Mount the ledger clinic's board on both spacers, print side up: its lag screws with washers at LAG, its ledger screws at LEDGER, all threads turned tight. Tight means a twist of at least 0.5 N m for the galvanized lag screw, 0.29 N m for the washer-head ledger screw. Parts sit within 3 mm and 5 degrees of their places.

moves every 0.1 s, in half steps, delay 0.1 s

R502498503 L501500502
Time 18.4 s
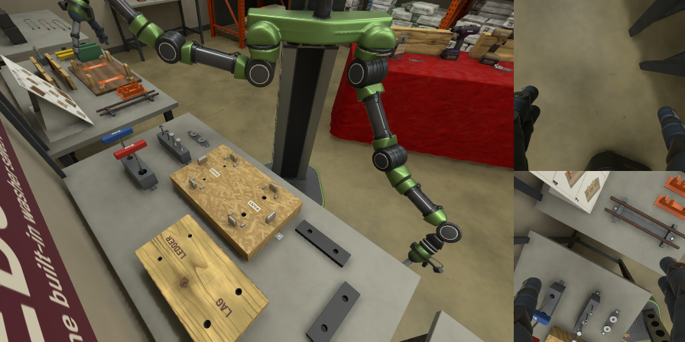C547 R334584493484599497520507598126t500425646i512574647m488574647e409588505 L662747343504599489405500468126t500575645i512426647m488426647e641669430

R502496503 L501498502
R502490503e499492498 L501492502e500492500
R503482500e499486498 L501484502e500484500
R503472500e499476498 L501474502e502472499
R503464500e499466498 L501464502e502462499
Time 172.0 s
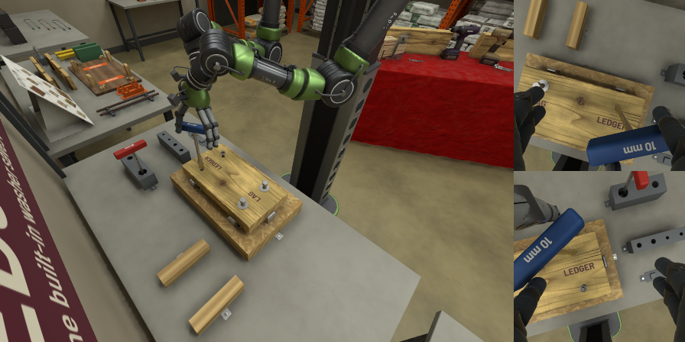C547 R447604412473596488442493581120t500431645i512568646m488568646e506586490 L454604380489595472417507556120t500569645i512432647m488432647e553578410

R401452516 L605452484
R406460469 L600460531
R430472429 L576474574
R484492404 L520492598
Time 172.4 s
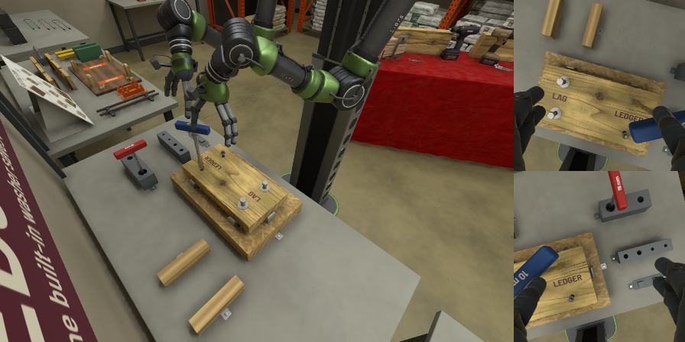C547 R433598413473596488442494581120t500431645i512568646m488568646e498585485 L468598378489595472417507556120t500569645i512432647m488432647e561581410

R531510400 L473512602
R543536424 L462536579
R526552458 L481552546
R489546500 L518546504
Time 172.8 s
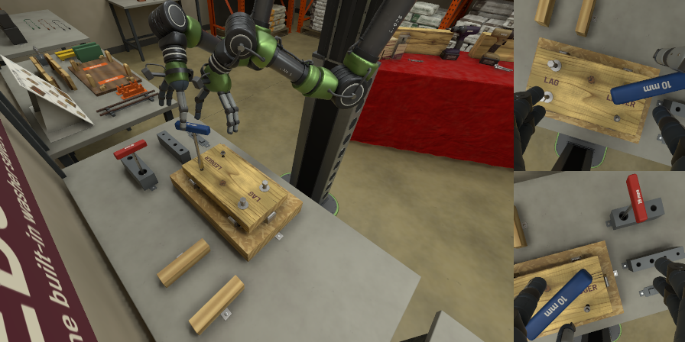C547 R435600399473596489442493581120t500431645i512568646m488568646e493583477 L466600392489595472417507556120t500569645i512432647m488432647e563582414

R461528535 L547530468
R458512566 L549512435
R474504587 L531504414
R509502592 L495500409
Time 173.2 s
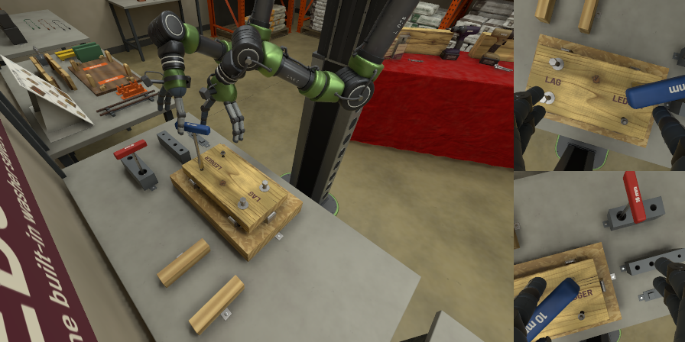C547 R430605404473596488442493581120t500431645i512568646m488568646e494583479 L471605387489595472417507556120t500569645i512432647m488432647e568584415

R541500585 L461500418
R573500560 L433500443
R592500528 L414500475
R593500487 L414498515
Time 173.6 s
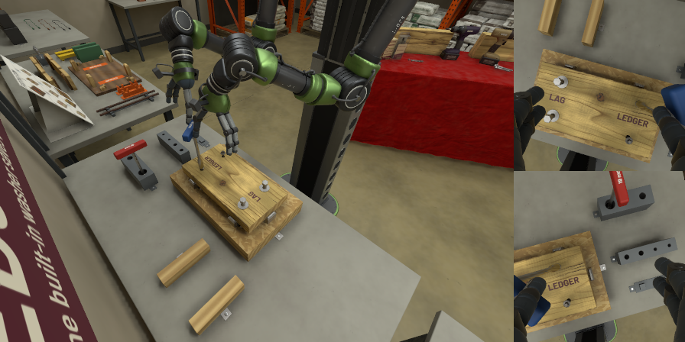C547 R436605416473595488442493581120t500431645i512568646m488568646e500586487 L465605376489595472417507556120t500569645i512432647m488432647e563582410

R578498463 L426496539
R536484482 L469484519
R487470515 L517470486
R436456526 L568456475
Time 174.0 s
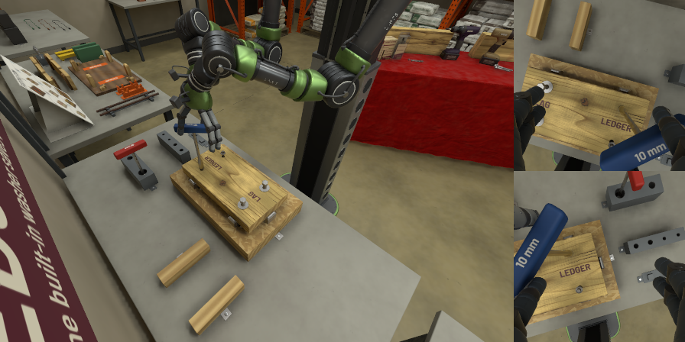C547 R446605413473595489442493581120t500431645i512568646m488568646e506587490 L455605378490595472417507555120t500569645i512432647m488432647e554578409

R407452510 L601452491
R407460468 L600460534
R430472429 L576474574
R484492406 L520494598
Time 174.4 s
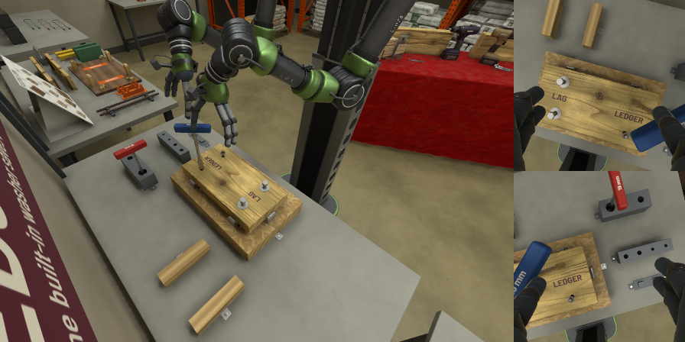C547 R433598413473596488442493581120t500431645i512568646m488568646e498585485 L468598378489595472417507556120t500569645i512432647m488432647e561581410

R532510401 L473512602
R543536424 L464536577
R526552455 L481552546
R489548500 L520546503
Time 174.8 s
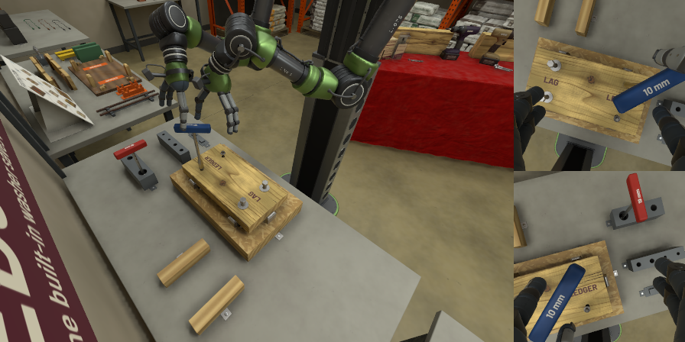C547 R435600400473596489442493581120t500431645i512568646m488568646e493583477 L466600392489595472417507556120t500569645i512432647m488432647e563582414

R460530536 L547530468
R457512567 L547512434
R474504587 L531504414
R509502592 L495502409
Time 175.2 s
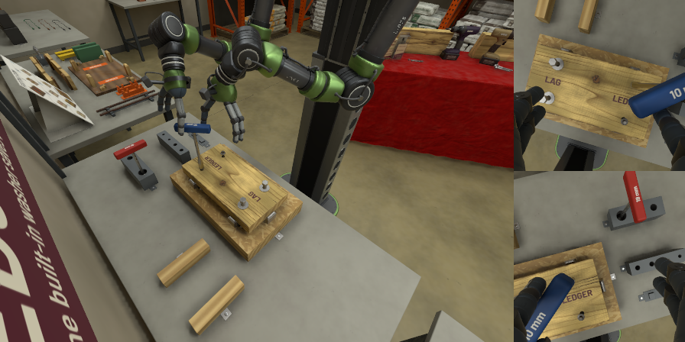C547 R430605404473596488442493581120t500431645i512568646m488568646e494583479 L471605387489595472417507556120t500569645i512432647m488432647e568584415

R543500584 L463500419
R573500560 L433500443
R592500528 L414498475
R593500487 L412500513
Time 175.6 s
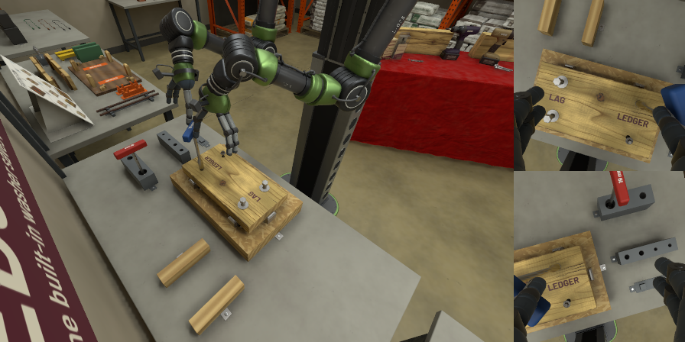C547 R436606416473595488442493581120t500431645i512568646m488568646e500586487 L465606376489595472417507556120t500569645i512432647m488432647e563582410

R578496463 L426496539
R536484482 L470484521
R487470515 L517470486
R436458526 L568456475
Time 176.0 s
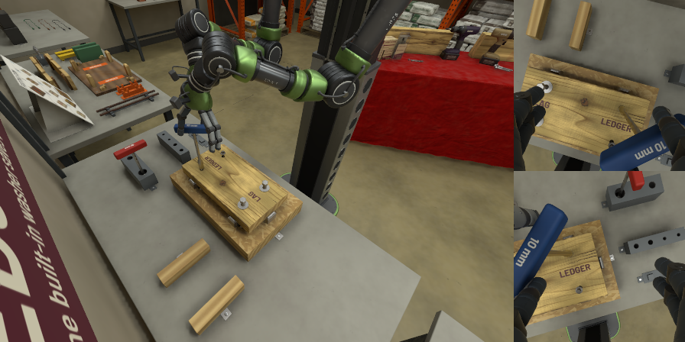C547 R446605413473595489442493581120t500431645i512568646m488568646e506587490 L455605379490595472417507555120t500569645i512432647m488432647e554578409

R407452510 L599452490
R407460468 L600460534
R430472429 L576474574
R483492405 L520494598
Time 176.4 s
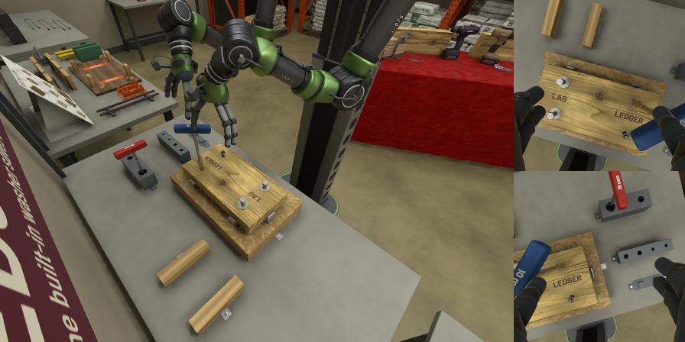C547 R433599413473596488442493581120t500431645i512568646m488568646e498585485 L468598378489595472417507556120t500569645i512432647m488432647e561581410

R531510400 L473514602
R543536424 L462536579
R527552456 L481552546
R489546500 L520546503
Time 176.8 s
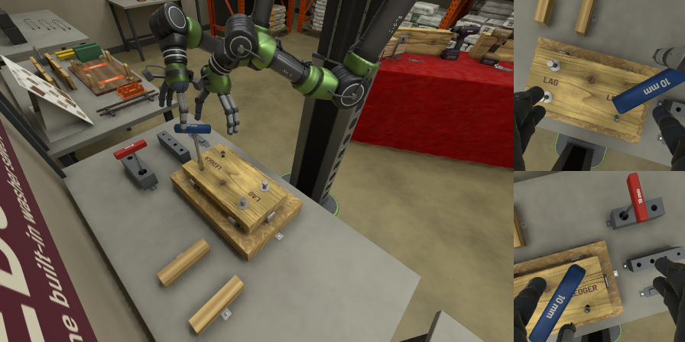C547 R435601399473596489442493581120t500431645i512568646m488568646e493583477 L466601392489595472417507556120t500569645i512432647m488432647e563582414

R460530536 L547530468
R457512567 L549512435
R475504589 L531504414
R509502592 L495502409
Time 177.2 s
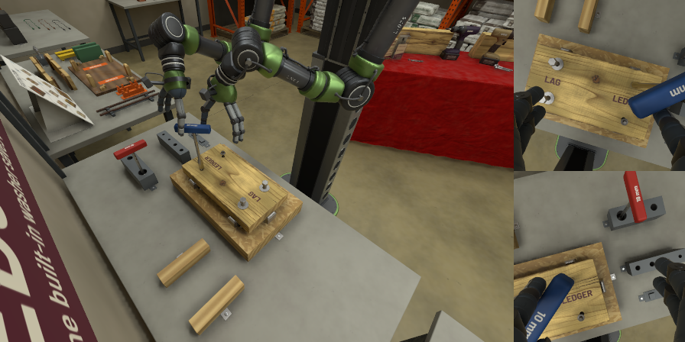C547 R430606404473596488442493581120t500431645i512568646m488568646e494583479 L471606387489595472417507556120t500569645i512432647m488432647e569584415

R543500584 L463500416
R571500559 L433500443
R592500528 L414498475
R593500487 L414498515
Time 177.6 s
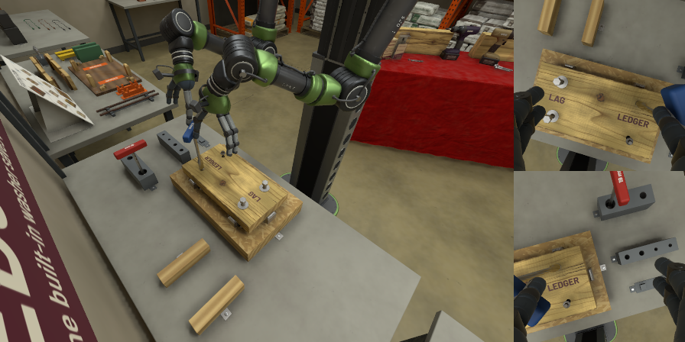C547 R436606416473595488442493581120t500431645i512568646m488568646e500586487 L465606375489595472417507556120t500569645i512432647m488432647e564582410

R582500458 L422498543
R558498457 L447500546
hold
hold
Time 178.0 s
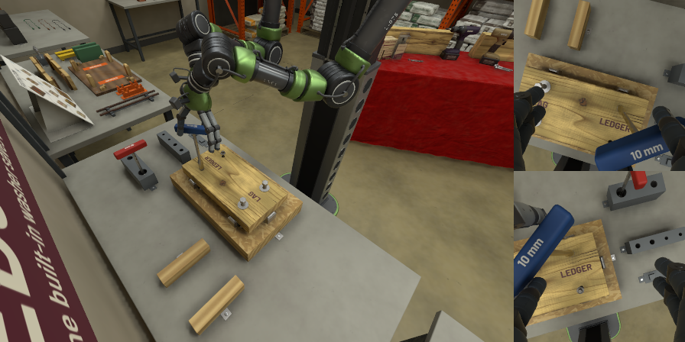C547 R448606412472595489442493581120t500431645i512568646m488568646e506587491 L454606380490595472417507555120t500569645i512432647m488432647e554578409

hold
hold
hold
R480484525 L524484476
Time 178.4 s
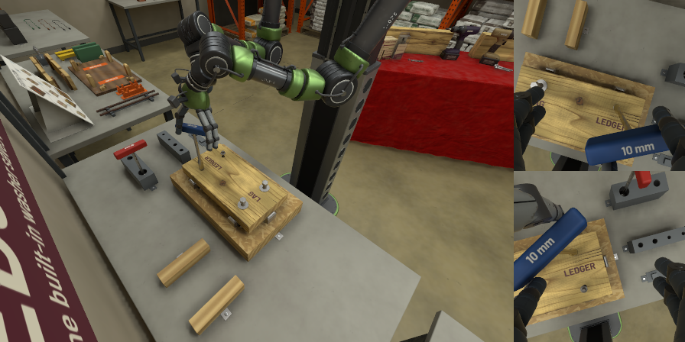C547 R449606411473596489442493581120t500431645i512568646m488568646e506587490 L453606381489595472417507555120t500569645i512432647m488432647e553578410

R456470546 L549468455
R422456543 L582456458
R401452516 L605452484
R406460469 L601460532
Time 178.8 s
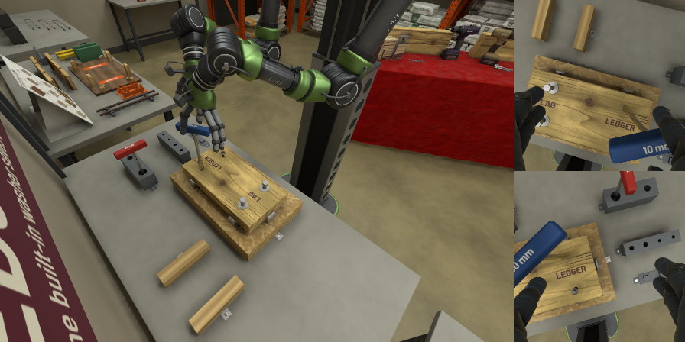C547 R441602416473596488442494581120t500431645i512568646m488568646e504586490 L460602376489595472417507556120t500569645i512432647m488432647e556579409

R430474429 L576474572
R485492405 L520494598
R531510400 L473512602
R543536424499500501500 L462536579
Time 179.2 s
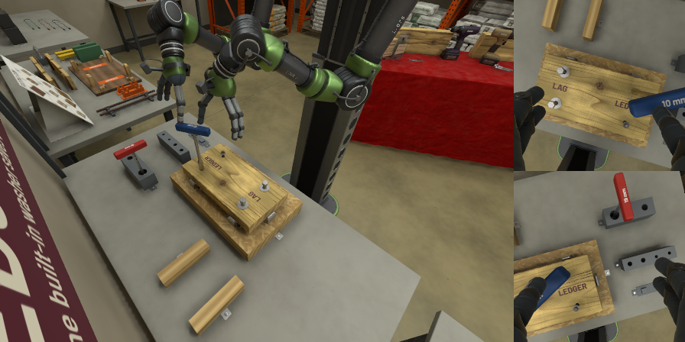C547 R432599406473596489442493581120t500431645i512568646m488568646e493583480 L470599386489595472417507556120t500569645i512432647m488432647e565583413

R526552458 L481552546
R487548501 L518546504
R460530536 L547530468
R458512566 L547512434
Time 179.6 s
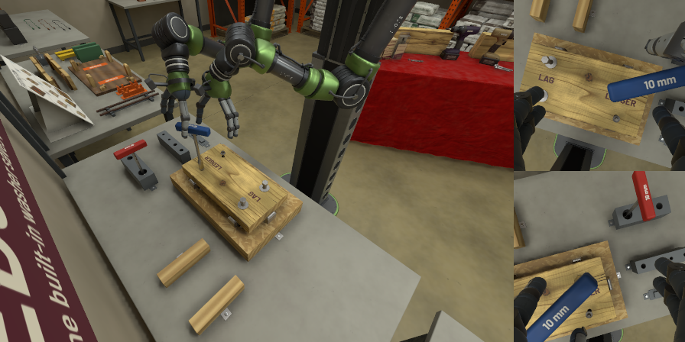C547 R434605399473595488442493581120t500431645i512568646m488568646e495583478 L467605392490595472417507555120t500569645i512432647m488432647e565583415

R475504586 L531504414
R509500592 L495502409
R541500585 L461500418
R573500560 L433500443
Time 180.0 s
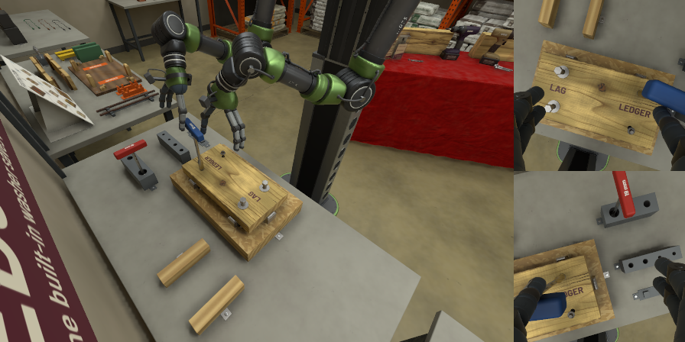C547 R431606411473595488442494581120t500431645i512568646m488568646e496584483 L471607380489595472417507556120t500569645i512432647m488432647e568584413

R592500528 L414498475
R593500487 L414498515
R578498463 L426496539
R536484482 L470484521
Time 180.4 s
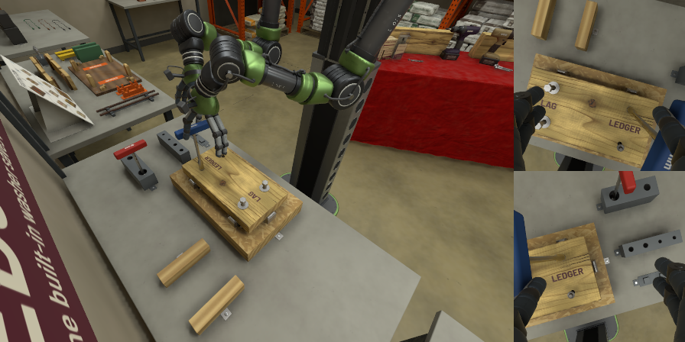C547 R443607415472595488442493581120t500431645i512568646m488568646e505587491 L458607376490595472417507555120t500569645i512432647m488432647e558580409

R487470515 L517470486
R436456526 L568456475
R407452510 L599452490
R407460468 L600460534
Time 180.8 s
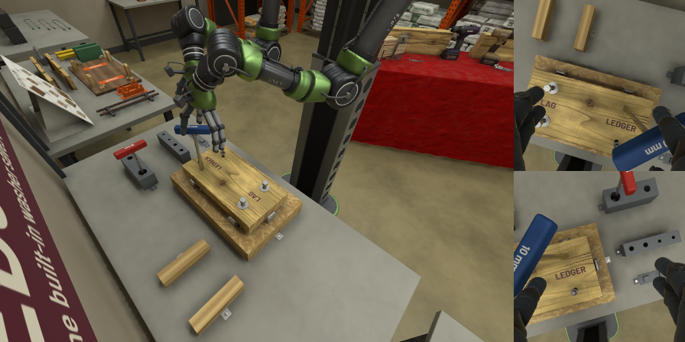C547 R441603416473595488442494581120t500431645i512568646m488568646e505586490 L460602376489595472417507556120t500569645i512432647m488432647e556579408

R430474429 L576474574
R484492404 L520494598
R531510400 L473514602
R543534424 L462536579
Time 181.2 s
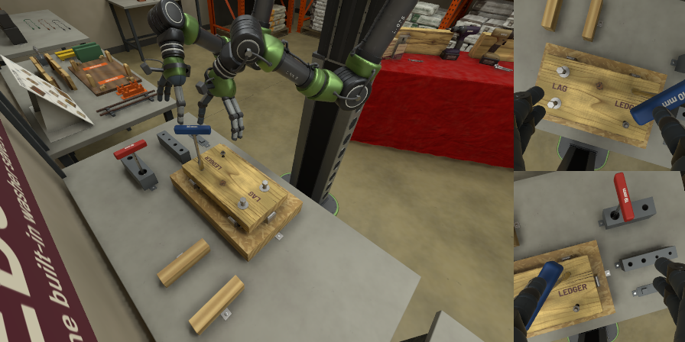C547 R431599406473596488442494581120t500431645i512568646m488568646e493583480 L470599386489595472417507556120t500569645i512432647m488432647e565583413

R526552458 L481552546
R489546500 L520546503
R460530536 L547530468
R458512566 L549512435
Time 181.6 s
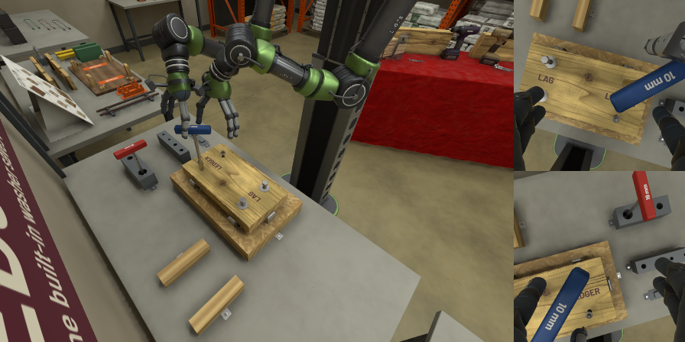C547 R434606399473595488442493581120t500431645i512568646m488568646e495583478 L467606392489595472417507555120t500569645i512432647m488432647e565583415

R474504587 L531504414
R509502592 L495502409
R541500585 L463500416
R573500560 L433500443
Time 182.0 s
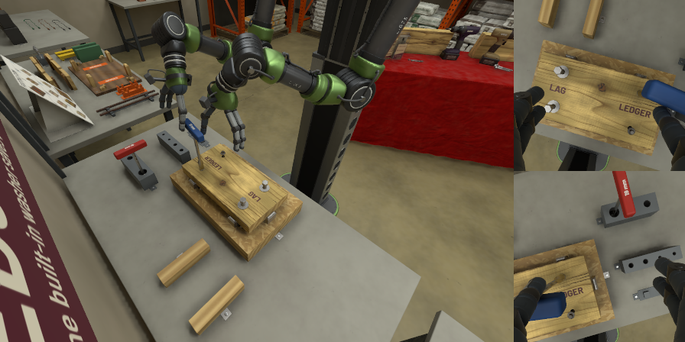C547 R431607411473595488442494581120t500431645i512568646m488568646e496584483 L471607380489595472417507556120t500569645i512432647m488432647e569584413

R592500528 L414498475
R593500487 L412498513
R578498463 L426496539
R536484482 L469484519
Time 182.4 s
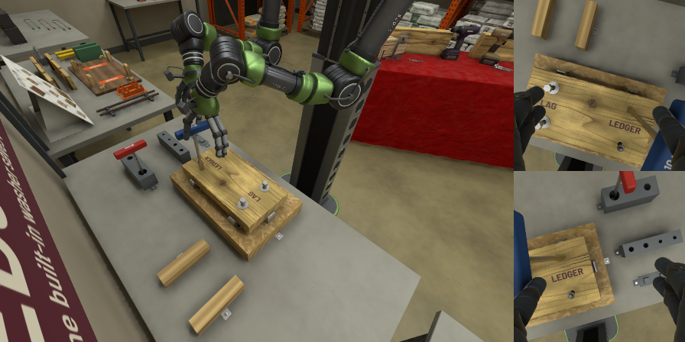C547 R443607415472595488442493581120t500431645i512568646m488568646e505587491 L458607376490595472417507555120t500569645i512432647m488432647e558580409

R487470515 L519470487
R436456526 L568456475
R407452510 L601452491
R407460468 L600462534
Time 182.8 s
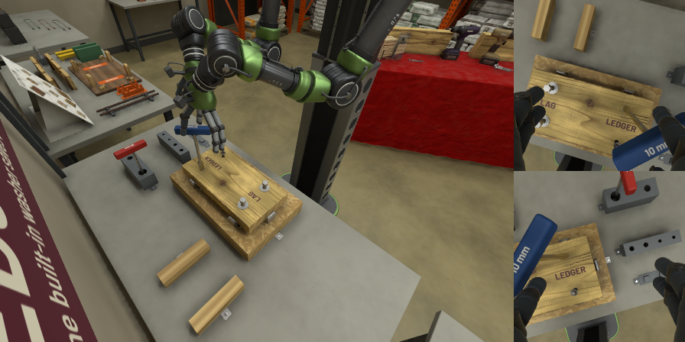C547 R441603416473595488442494581120t500431645i512568646m488568646e505586490 L460603376489595472417507556120t500569645i512432647m488432647e556579409

R430474429 L576474574
R483492405 L520494598
R531510400 L473512602
R543534424 L462536579
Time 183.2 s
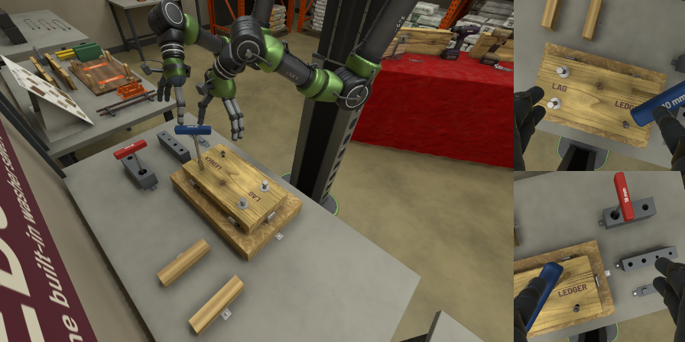C547 R431600406473596488442493581120t500431645i512568646m488568646e494583480 L470599386489595472417507556120t500569645i512432647m488432647e565583413

R527552456 L480552545
R489546500 L520546503
R461530535 L547530468
R457512567 L549514435
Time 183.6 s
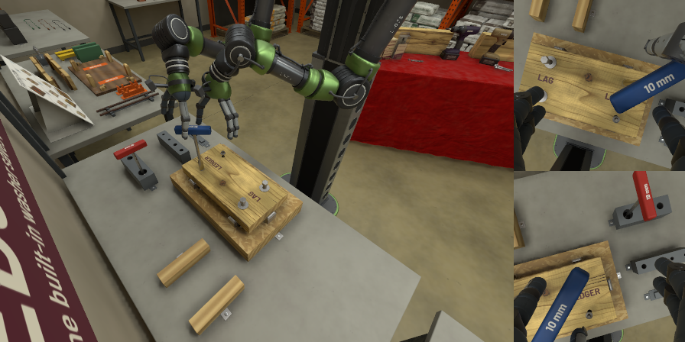C547 R434606399473595488442493581120t500431645i512568646m488568646e495583478 L467606392489595472417507555120t500569645i512432647m488432647e565583415

R474504587 L532504415
R509502592 L495502409
R543500584 L461500418
R573500560 L431500441
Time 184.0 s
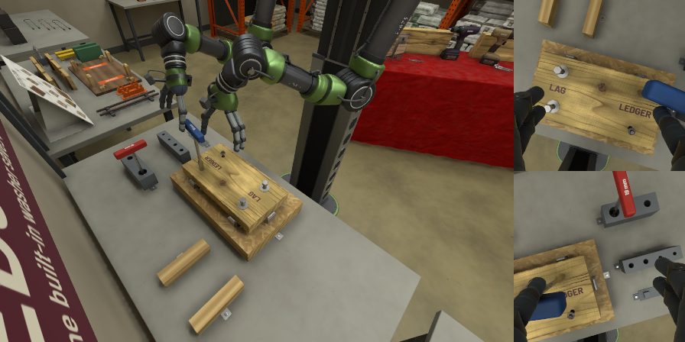C547 R431607411473595488442494581120t500431645i512568646m488568646e496584483 L471607380489595472417507556120t500569645i512432647m488432647e569584413

R592500528 L414498475
R592500488 L412498513
R582500458 L423498544
R557500455 L447498546
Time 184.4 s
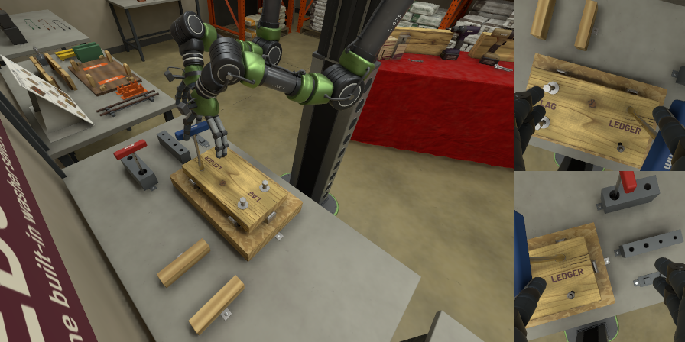C547 R443608415472595488442493581120t500431645i512568646m488568646e506587491 L458607376490595472417507555120t500569645i512432647m488432647e558580409

hold
R516498487
hold
hold
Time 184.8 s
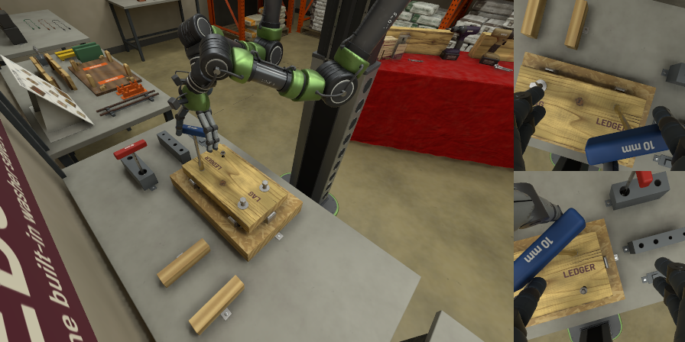C547 R448608411473595488442493581120t500431645i512568646m488568646e507587491 L453607381489595472417507555120t500569645i512432647m488432647e553578410

hold
R480484525 L524484476
R456470546 L549470455
R422456543 L582456458
R401454516 L605452484
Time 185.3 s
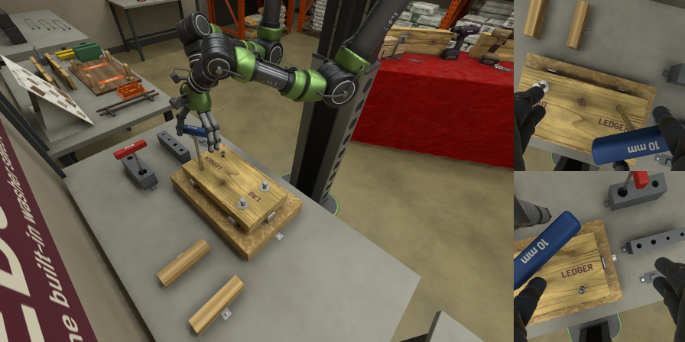C547 R446606413473595488442494581120t500431645i512568646m488568646e506587491 L455606379489595472417507555120t500569645i512432647m488432647e554578409

R406460469 L601462532
R429474430 L576474572
R483492405 L520494598
R531510400 L473512602
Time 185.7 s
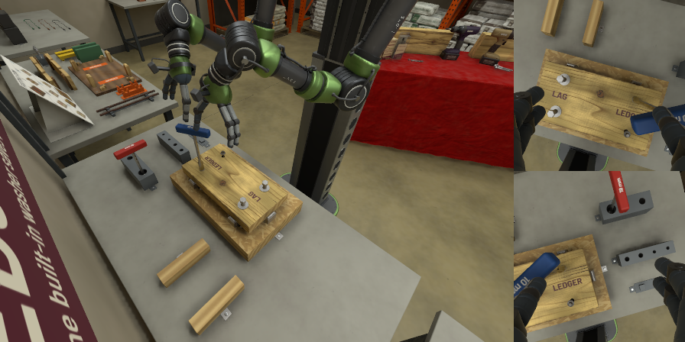C547 R432600412473596488442494581120t500431645i512568646m488568646e496584483 L469600380489595472417507556120t500569645i512432647m488432647e564582411

R543534424 L462536579
R527552456 L480552548
R490546496 L515546507
R463530528 L546530475
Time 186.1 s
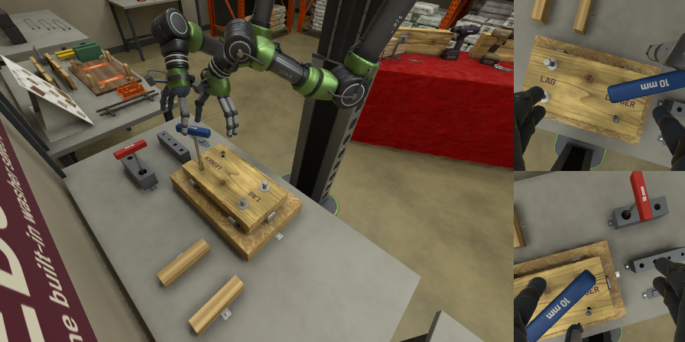C547 R435604399473596489442493581120t500431645i512568646m488568646e495583478 L466604393489595472417507555120t500569645i512432647m488432647e564583415

R457512556 L550512445
R467502575 L539504425
R495500583 L511500420
R522500582 L482500419
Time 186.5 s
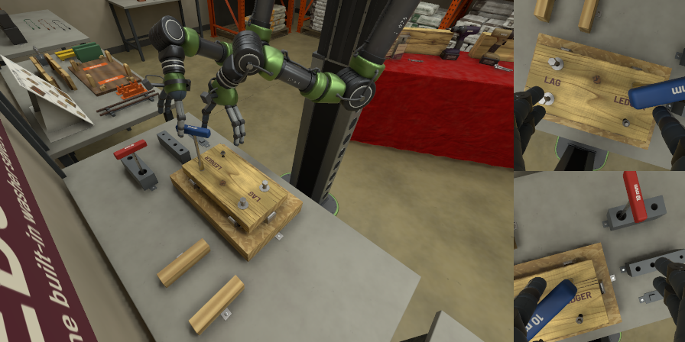C547 R430608405473595488442494581120t500431645i512568646m488568646e494584481 L471607387489595472417507556120t500569645i512432647m488432647e570584415

R550500568 L454498433
R567498552 L437498450
R566498530 L440498470
R552498516 L453498487
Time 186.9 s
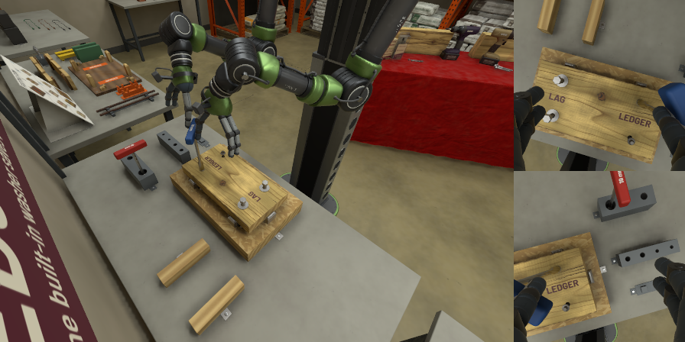C547 R435608416473595488442494581120t500431645i512568646m488568646e501586488 L467608376489595472417507556120t500569645i512432647m488432647e564582410

R532498505 L473498498
L487498501
hold
hold
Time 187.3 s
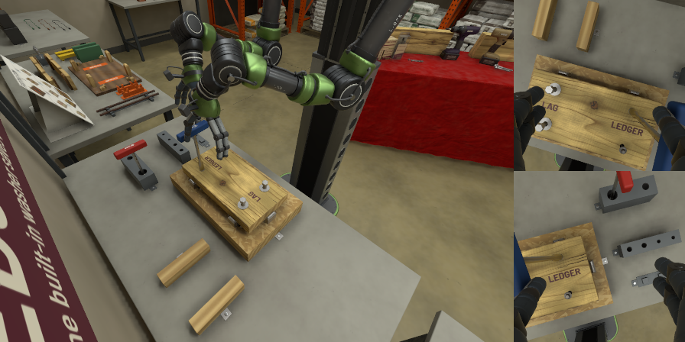C547 R441608418472595488442493581120t500431645i512568646m488568646e506587492 L460608374489595472417507556120t500569645i512432647m488432647e558580408

hold
hold
hold
R484498501t500509500i500491500m500491500 L524496502
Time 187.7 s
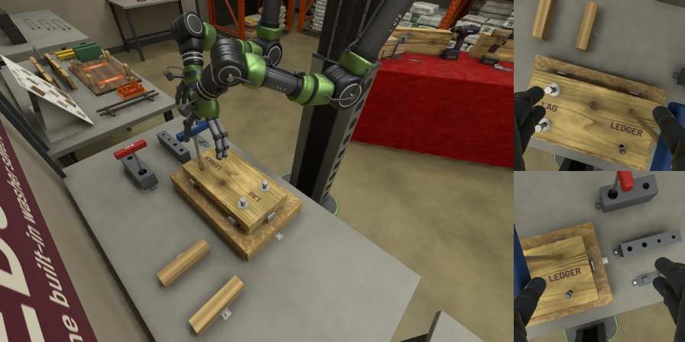C547 R441608417473595488442493581120t500431645i512568646m488568646e506587492 L460608374489595472417507556120t500569645i512432647m488432647e558580408

R466494500t500512500i500488500m500488500 L547490505
R445476492t500512500i500488500m500488500 L571464512
R438456482t500512500i500488500m500488500 L583440522
R461442466497494503500t500512500i500488500m500488500 L601436535497500503500
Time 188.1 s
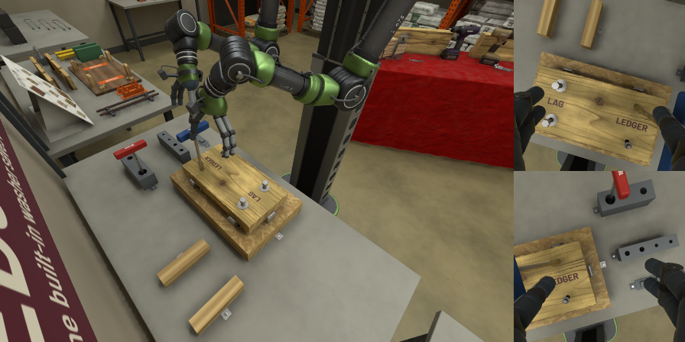C547 R436606417473595488442494581096t500443645i512556647m488556646e503586490 L467605375489595472417507556120t500569645i512432647m488432647e562581409

R496442448491486506500t500512500i500488500m500488500 L620450545493500504500
R539456431486478508500t500512500i500488500m500488500 L634472554491500506500
R567470420482472510500t500512500i500488500m500488500 L644484558490500507500
R583484419480472511500t500503500i500498500m500499500 L644492558489500506500
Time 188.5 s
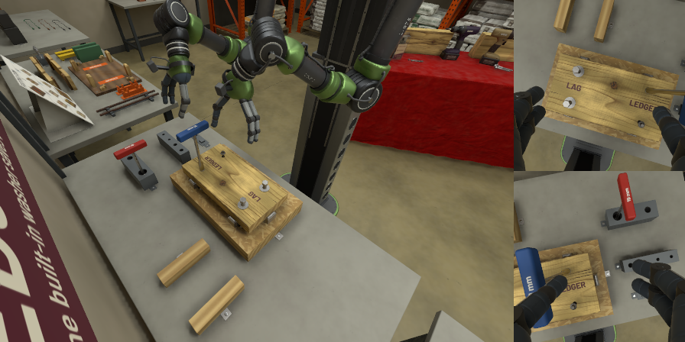C547 R434599409471594482436495577068t500457646i512542647m488542646e497585484 L484598381486594469417506555120t500569645i512432647m488432647e575585414

R583492422482472510500t500512498i500490499m500490499 L635496555489500506500
R569496436483478508500t500503500i500497500m500497500 L611498545491500506500
R550498451487482504500t500504500i500495500m500495500 L583498533493500504500
R530500471491488503500t500513498i500490499m500490499 L551498520
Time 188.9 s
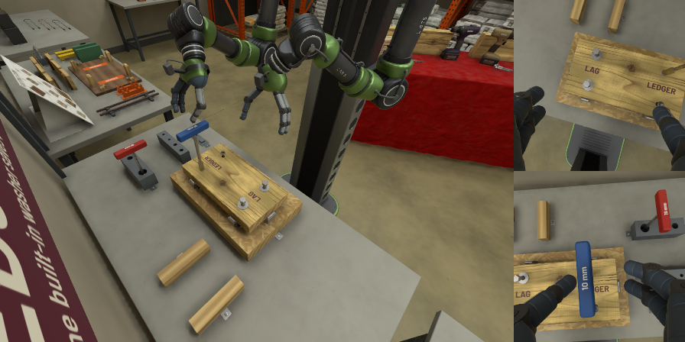C547 R446597397470590469426498568052t500466645i512535646m488534646e500585484 L504597389483592464417506555120t500569645i512432647m488432647e597587422

Rt500528491i500479495m500479495
Rt500498500i500500501m500500501
Ri500507501m500507501
hold
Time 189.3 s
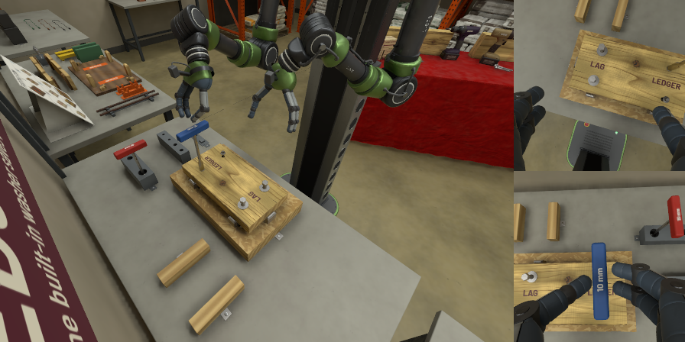C547 R449597394470589466424500565029t500478642i512525645m488524645e501585484 L508597391482591463417507555120t500569645i512432647m488432647e605586425

hold
hold
hold
R501498501 L500500503
L500502503
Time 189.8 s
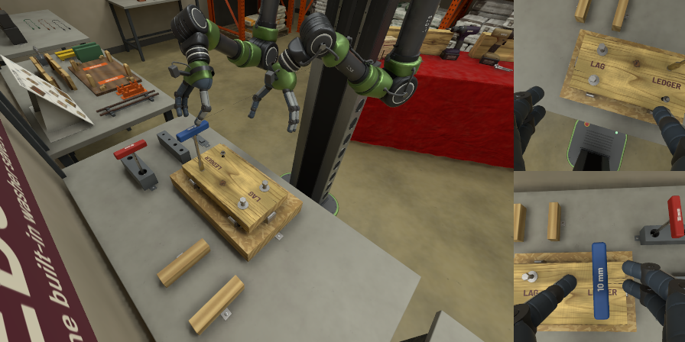C547 R449597394471589466424500565050t500466645i512533646m488533646e501585484 L508597391483591463417507555120t500569645i512432647m488432647e605586425

hold
hold
hold
R503512503500504500500t500503500i500496500m500496500
R504528504500506500500t500504500
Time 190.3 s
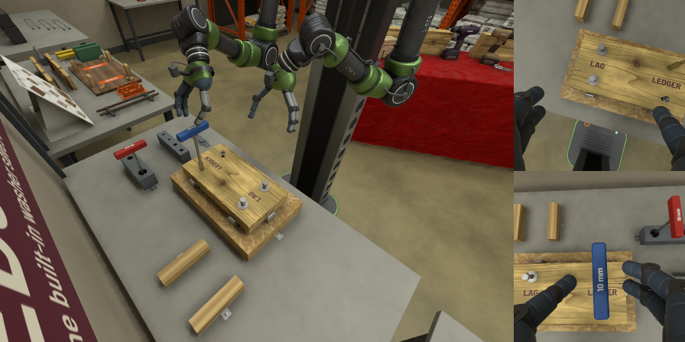C547 R449597394471589466424500565050t500466645i512533646m488533646e501585484 L508597391483591463417507555120t500569645i512432647m488432647e605586425

R506546503500508500500i500496500m500496500
R504552501t500504500i500496500m500496500
R501550501499504501500t500504500i500496500m500496500
R501542501t500500501i500500501m500500501
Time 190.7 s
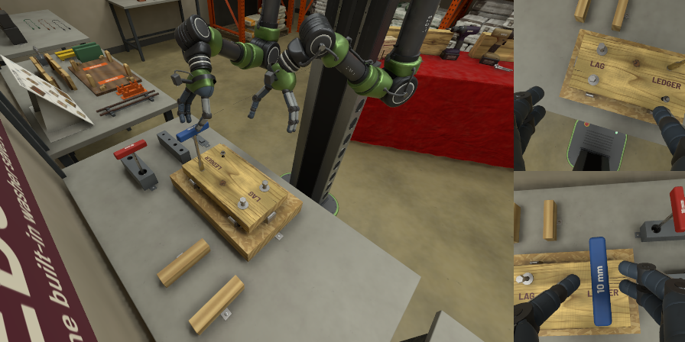C547 R449604394469589467426500567041t500470645i512529646m488528646e503586486 L508597391483591463417507555120t500569645i512432647m488432647e605586425

R503528503t500511497i500492498m500492498
Rt500502500i500498500m500498500
Rt500512497i500490498m500491498
Rt500497502i500501501m500501501
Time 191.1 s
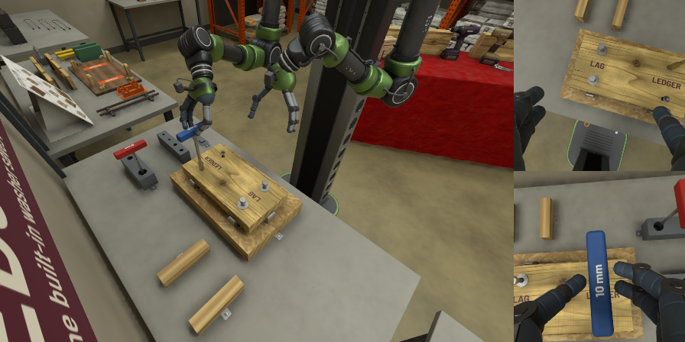C547 R449608394469589467427500568030t500477644i512524646m488524646e505586488 L508597391483591463417507555120t500569645i512432647m488432647e605586425

R501500501m500502501
Rt500494502
hold
hold
